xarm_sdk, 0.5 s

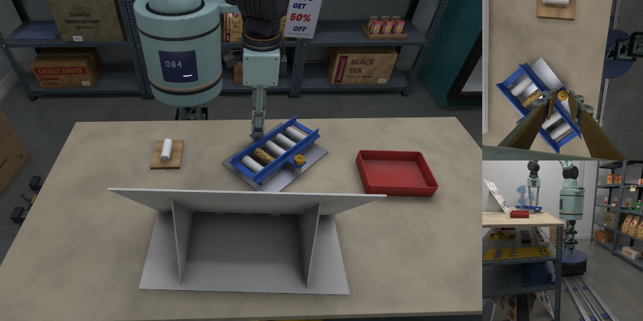R 475 254 922, 1 1 -100, -100 7 -1, 33. Base. Camera 1178 183 1495, -70 3 -71, 3 100 1
arm.set_servo_cartesian([475.3, 253.8, 921.8, -179.4, 0.4, -93.8])
arm.set_gripper_position(158)
base.move(0.0, 0.0, 0.0)

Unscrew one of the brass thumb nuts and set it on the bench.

arm.set_servo_cartesian([475.1, 253.7, 921.7, -179.5, 0.4, -79.7])
arm.set_gripper_position(100)
